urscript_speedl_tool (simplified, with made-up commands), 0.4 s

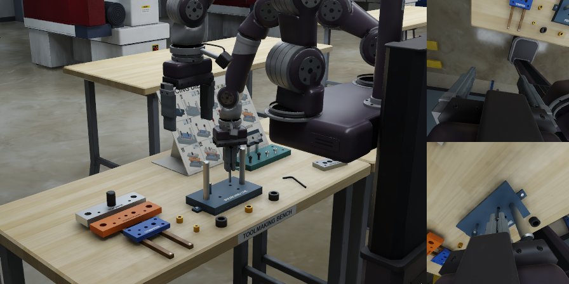R 48 648 1631, 0 100 0, 96 0 27, 7. L -52 346 1136, 0 100 0, 69 0 72, 94. Base. Camera 736, 0 33 94, 100 0 0

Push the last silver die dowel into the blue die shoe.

right: speedl(in_tool([-0.001, 0.001, 0.004, 0.00, 0.00, 0.00]), a=5)
right: rq_move(255)
left: speedl(in_tool([0.000, 0.000, 0.000, 0.00, 0.00, 0.00]), a=5)
left: rq_move(0)
set_base([0.000, 0.000, 0.000])
